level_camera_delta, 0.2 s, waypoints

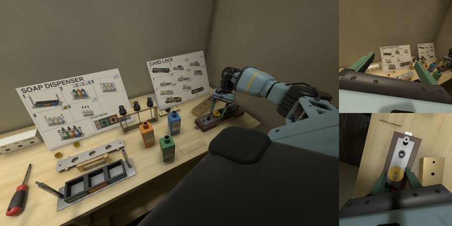R 266 493 548, -19 94 -29, -84 0 55, 52. L -459 138 -3, -4 7 100, 99 14 3, 110. Base. Head -43 42. Camera 559, 0 67 74, 100 0 0

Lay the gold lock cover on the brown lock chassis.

R500497500500500500500 L500500500 B500500500 E500500
